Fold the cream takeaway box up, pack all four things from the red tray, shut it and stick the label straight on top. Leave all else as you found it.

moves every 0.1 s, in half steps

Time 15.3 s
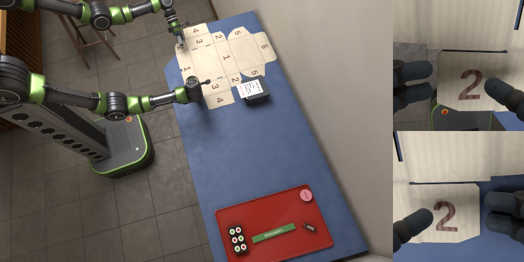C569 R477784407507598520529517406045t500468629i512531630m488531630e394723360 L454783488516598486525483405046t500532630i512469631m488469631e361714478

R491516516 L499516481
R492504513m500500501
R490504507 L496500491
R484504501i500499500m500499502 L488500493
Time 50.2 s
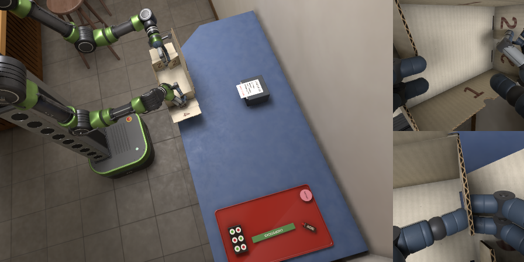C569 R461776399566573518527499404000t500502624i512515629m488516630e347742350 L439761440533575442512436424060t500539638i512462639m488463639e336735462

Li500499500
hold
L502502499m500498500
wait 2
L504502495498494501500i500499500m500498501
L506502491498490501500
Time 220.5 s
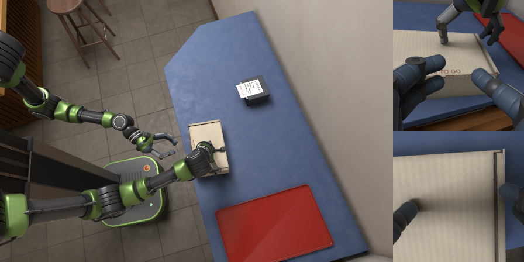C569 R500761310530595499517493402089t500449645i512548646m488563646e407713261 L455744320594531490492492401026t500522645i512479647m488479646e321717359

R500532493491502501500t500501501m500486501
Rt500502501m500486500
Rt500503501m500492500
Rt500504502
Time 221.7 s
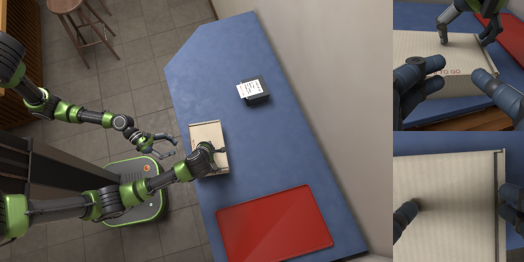C569 R500761310530595500517495402081t500449645i512548646m488548647e407713261 L455745319595531490492492401026t500522645i512479647m488479646e321717359

R498514494490500499500t500506502 L506498527512494497500t500499500i500502500m500501500
R497480495494500499500 L508492574534480489500t500493498i500506498m500505498
R498448487504500502500t500504500i500498500m500498500 L511486618552470484500t500498499i500502499m500502499
R503420469517498508500t500509499i500492500m500492500 L510482638562464485500t500493497i500506498m500506498
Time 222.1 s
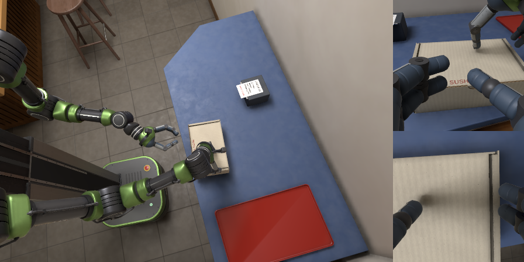C569 R500756309529596502517497402076t500454647i512547646m488547647e406713260 L458743333596526507504513401019t500518644i512482645m488482645e318717358

R508420440533494517500t500512498i500487500m500488500 L513480643567466489500t500501501i500500501m500499501
R514442409549490527500t500498499i500501500m500500501 L521486643569472495500t500496500i500503500m500502500
R521464387561488534500i500505500m500504500 L545494639570482501500t500504502i500497501m500498501
R525478380570490537500 L569508629569494507500i500497501
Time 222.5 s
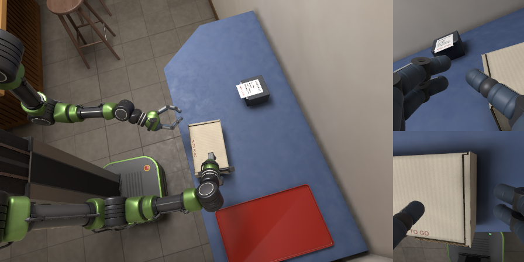C569 R502746294512594532521529407072t500455645i512544647m488544647e412711252 L463741358595514529518551416017t500517645i512483646m488482646e319717353

R523482401560492529500 L594520615567502513500m500498501
R513488441537496516500 L608532601565510519500
L618536587564512524500
L623540579562514528500
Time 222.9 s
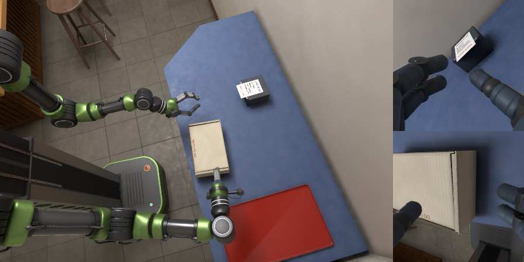C569 R505744284502585553519551416075t500453645i512546647m488546647e420707244 L482746375595513529506581442021t500520645i512481647m488481646e340721352

L625540573560514529500
L628540569558514533500
L630540565557514539500
L629540563556514544500
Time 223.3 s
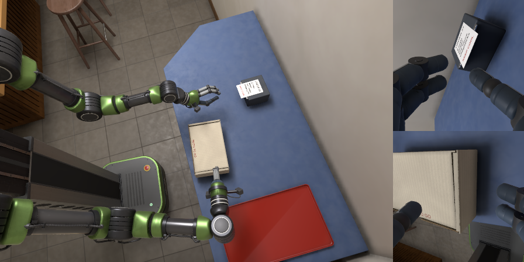C569 R504744285502585552519551416075t500453645i512546647m488546647e420708244 L505754387594522526485596475022t500520645i512481647m488481646e367720358

L604530551544512538500
L559516530526506524500
L519504511
L499498503502500503500
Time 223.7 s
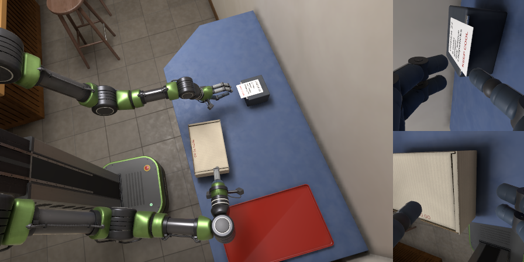C569 R504744285502585552519551416075t500453645i512546647m488546647e419708244 L516758393592531526471595491022t500520645i512481647m488481646e385714362

hold
L497498499
hold
hold
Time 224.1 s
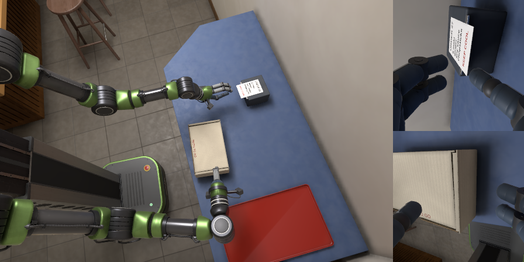C569 R504744285502585552519551416075t500453645i512546647m488546647e419708244 L516757393591531526470595492022t500520645i512481647m488481646e386714362

R498500501 L496500498
hold
hold
hold
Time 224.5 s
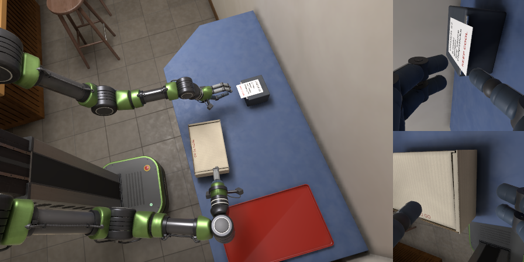C569 R504744285502585552519551416075t500453645i512546647m488546647e419708244 L516758392591531526470595492022t500520645i512481647m488481646e385714362

hold
hold
L519522507504500488500
L539542512506500477500
L553552515507500474500
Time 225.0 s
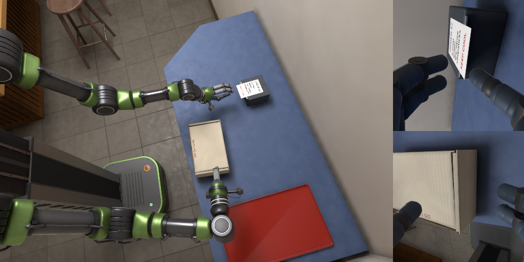C569 R504744285502585552519551416075t500453645i512546647m488546647e419708244 L519761393593525527476597493022t500520645i512481647m488481646e388713362

L556540515506500477500
L556524515504500485500
L552510516
L536502510501500497500
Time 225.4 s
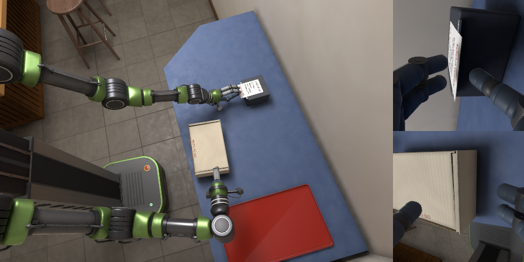C569 R504745285502585552519551416075t500453645i512546647m488546647e419708244 L529766396595514528487599496022t500520645i512481647m488481646e401704365

hold
L501498502
Lt500497500i500504500m500504500
Lt500496500i500505500m500505500
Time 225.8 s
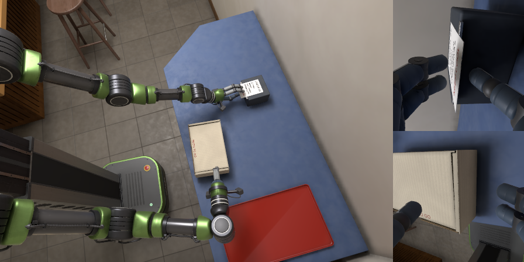C569 R504744285502585552519551416075t500453645i512546647m488546647e419708244 L532767397595513528487599496021t500519645i512482647m488482646e405701366

Lt500496500i500505500
Lt500496500i500505500m500505500
Lt500496500i500505500m500505500
Lt500496500i500505500m500505500
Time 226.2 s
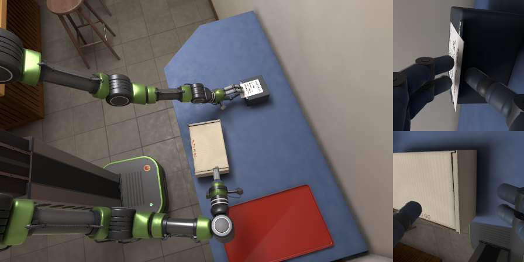C569 R504745285502585552519551416075t500453645i512546647m488546647e419708244 L532767397595514528487599496009t500514645i512488647m488488647e406701366

Lt500496500i500506500m500505500
Lt500496500i500506500m500505500
Lt500496500i500505500m500505500
Lt500496500i500500499m500505500
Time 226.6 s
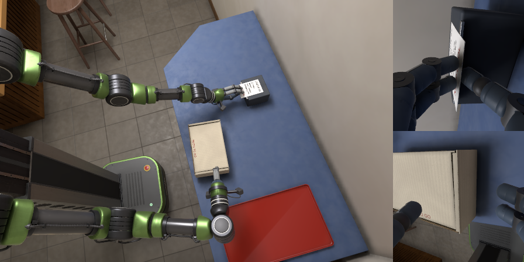C569 R504744285502585552519551416075t500453645i512546647m488546647e419708244 L532766397595513528487599496000t500509645i512492648m488492647e405701366

Lt500499500i500503499m500502499
Lt500497499i500506498m500504498
L494496499t500495497i500509497m500506497
L489484498t500493496i500509496m500508496
L483470497
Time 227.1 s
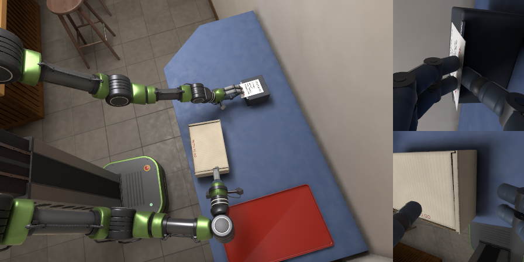C569 R504745285502585552519551416075t500453645i512546647m488546647e419708244 L532766397595513528487599496000t500508645i512494647m488494647e405702366

L474452493t500492496m500507497
L464438490m500506498
L462424490500500500500i500507498
L462418490
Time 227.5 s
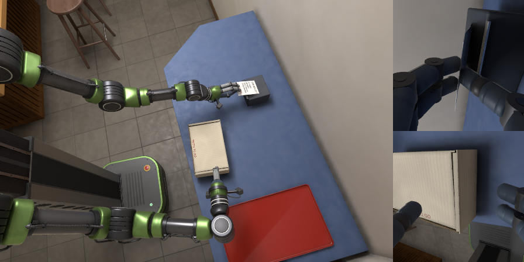C569 R504744285502585552519551416075t500453645i512546647m488546647e419708244 L527756396595514527486599496000t500508645i512495647m488494646e394709364

L462412490499500503500
L463414488499500506500
L473438492
L485468496
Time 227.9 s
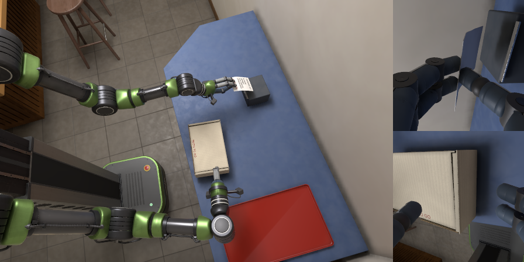C569 R504745285502585552519551416075t500453645i512546647m488546647e419708244 L521742394595517527483599495000t500508645i512495647m488494646e386714362

hold
hold
hold
hold
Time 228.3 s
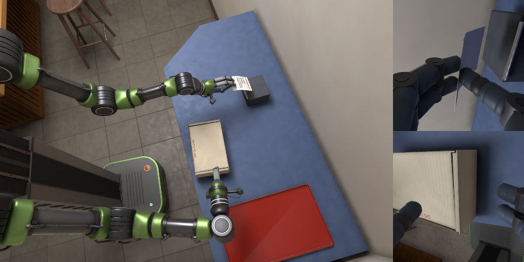C569 R504745285502585552519551416075t500453645i512546647m488546647e419708244 L520741394595517527483599495000t500508645i512495647m488494646e385714362

hold
L496496501
hold
hold
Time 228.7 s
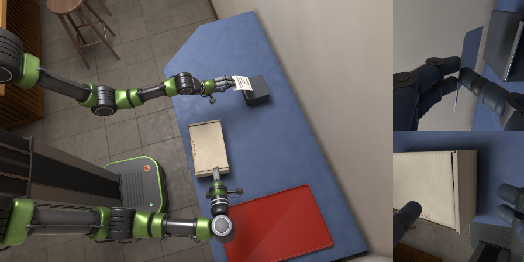C569 R504745285502585552519551416075t500453645i512546647m488546647e419708244 L520741394595517527484599495000t500508645i512495647m488494646e385714362

L498498501
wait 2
L474498455
L452498410499502498500
L433500374500504500500
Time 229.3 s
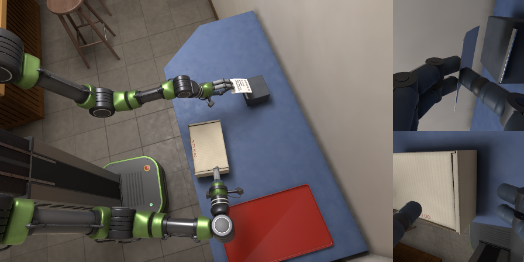C569 R504745285502585552519551416075t500453645i512546647m488546647e419708244 L519741390595517527483599495000t500508645i512495647m488494646e381716359

L429498369500504500500
R497498499 L429498369498506501500
L431500371498506501500
L431502371498508501500
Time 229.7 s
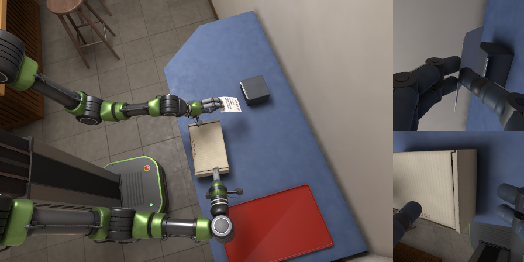C569 R504744285502585552519551416075t500453645i512546647m488546647e420708244 L505741364595518524483598495000t500508645i512495647m488494646e368720353

R498500508501500502500 L429502369499508503500
R496500544501500504500 L429500369499510503500
R492500582500500507500 L431500371499510503500
R491502612501500509500 L433506379501510504500
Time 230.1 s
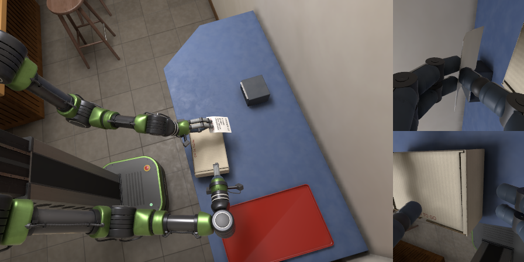C569 R504745289501585553518552416075t500453645i512546647m488546647e420707246 L494742343596520520481598496000t500508645i512495647m488494646e359721351

R490502622501500509500 L441516393500510507500
R491502624501500509500 L459532428497508514500
R491502624501500509500 L478546464496504519500
R492506618503500508500 L488550489496502527500
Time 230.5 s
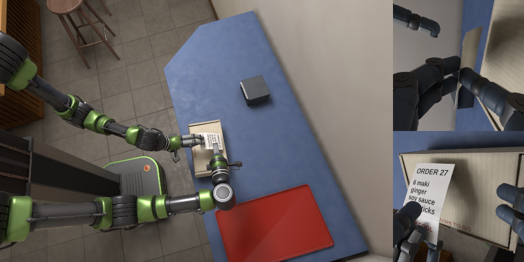C569 R503745312495585553515553416075t500453645i512546647m488546647e423705254 L485747326595527515473596496000t500508645i512495647m488494646e356721351

R491512612503500508500 L488548496495500532500
R489524592502500506500 L487542499494500538500
R486538569 L490536499492500539500
R485546546 L493522500496500529500
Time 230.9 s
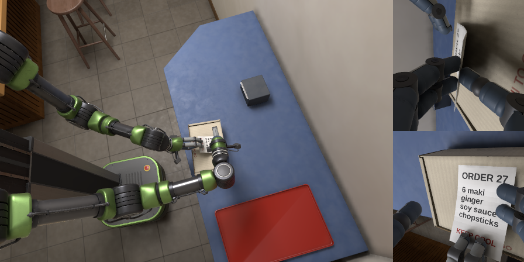C569 R501750330491584553513554417075t500453645i512546647m488546647e426702262 L483755326587547514454588493000t500508645i512495647m488494646e361721349

R488546529
R491542516
R494536506
R494526502
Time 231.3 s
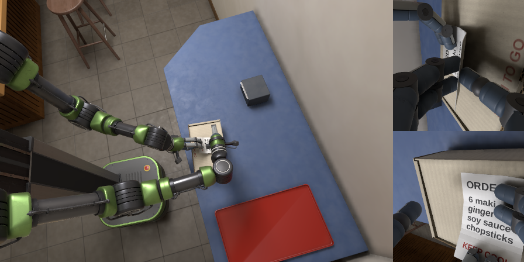C569 R501756333492584553513554417072t500453645i512542646m488542646e426701264 L483757325584553513448585492000t500508645i512495647m488495646e364720348

Ri500504501m500504501
Ri500507501m500507501
Ri500509501m500509501
R493518504i500511501m500510502
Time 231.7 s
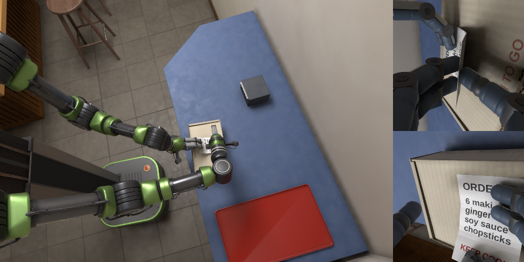C569 R500756333492585552513553416069t500453645i512540646m488540645e427700264 L482757325584553513448585492000t500508645i512495647m488495646e364720348

Ri500512501m500511502 Li500507496m500504498
Ri500513501m500512502
Ri500514501m500513502
Ri500515501m500514502
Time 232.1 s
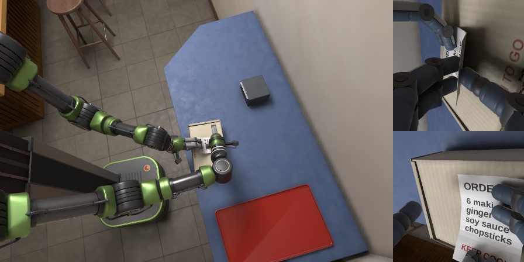C569 R500756333492585552513553416070t500453645i512541646m488541646e427700264 L482757325584553513448585492000t500508645i512495647m488495646e364720348

Ri500516501m500514501
Ri500516501m500515501
Ri500517501m500516501 L498500501498500501500t500496499i500504499m500502500
Rm500516501 L500500500499500503500t500501500i500499500m500499500
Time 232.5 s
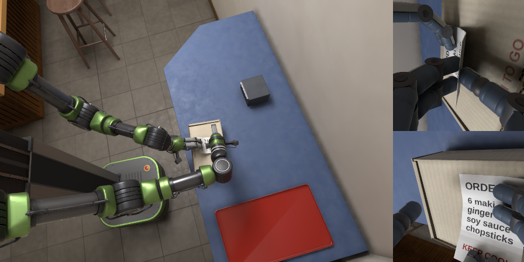C569 R500756334492585552513553416072t500453645i512542647m488543646e427700264 L482757325584553513448585492000t500508645i512495647m488495646e364720348

Ri500518500m500516501 L501500502498500508500t500502500i500498500m500498500
Rm500517500 L503500501498500511500t500503500i500497500m500497500
Ri500519499 L504500502497500517500t500503500i500496500m500496500
Rm500517499 L504500502496500519500t500508500i500489500m500490500
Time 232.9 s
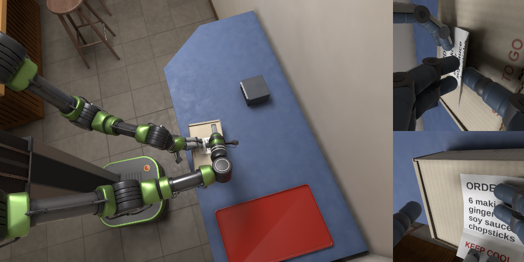C569 R500756334492585552513553416073t500453645i512543647m488544647e427700264 L483757325581557513444582491002t500511645i512492647m488492647e367720348

Ri500520499m500518499 L506500501497500521500t500512500i500489500m500489500
L506500501498500523500t500511499
Ri500520499m500518499 L504500502497500521500t500508499
Ri500521499m500518499 L503500501497500521500t500505499
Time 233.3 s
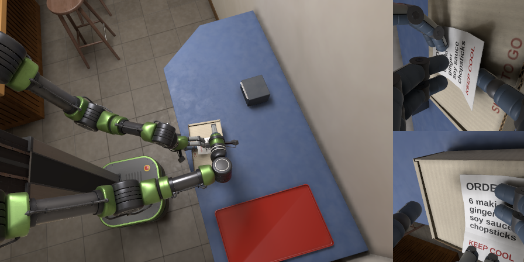C569 R500756334492585552513553416073t500453645i512544647m488544647e427700264 L483757326573568512433574490026t500524645i512482647m488482647e373718346

Rm500519499 L500500500497500517500
L496500501499500513500t500501500
Ri500522498 L493498500t500500501
Rm500520498 L490500499t500499501
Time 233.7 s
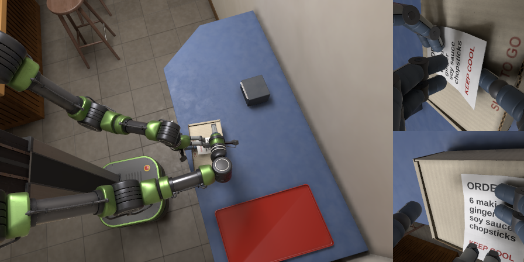C569 R500756334492585552512553416073t500453645i512544647m488544647e427700264 L484758326567573511428568489028t500526645i512481647m488481647e377717345

Ri500523498 L489500498499500503500t500498500
L489500498
Ri500523498m500520498 L489500498t500499500
hold
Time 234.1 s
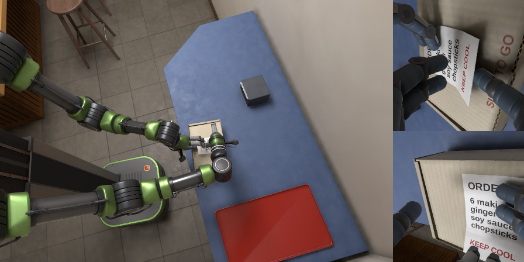C569 R500756334493585552513553416075t500453645i512545646m488546646e427700264 L482758325566574511427567489025t500523645i512481647m488481647e376717346

Ri500523498 Lt500498500
Lt500497500
Ri500523498
Rm500519499
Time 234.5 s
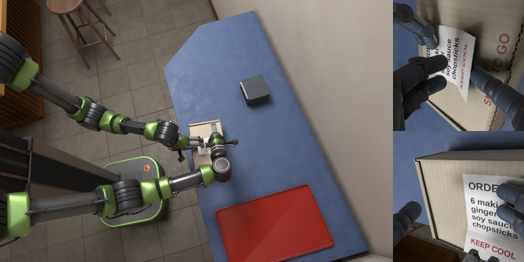C569 R500755334493585552513553416075t500453645i512545646m488546646e427700264 L481758325566574511427567489022t500521645i512481647m488481647e376717346

hold
hold
Ri500524498 L504502499
hold
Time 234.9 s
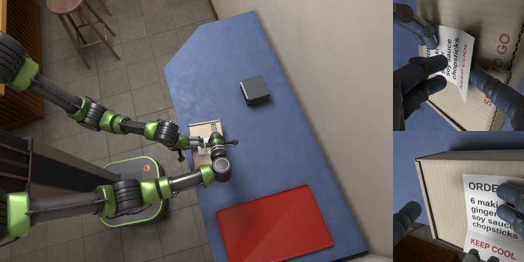C569 R500755334493585552513553416075t500453645i512545646m488546646e427700264 L481758325566574511427567489022t500520645i512481647m488481647e376717346

hold
hold
L499500498499500498500t500501500
Rm500518499 L488494496500500493500t500502500i500498500m500498500
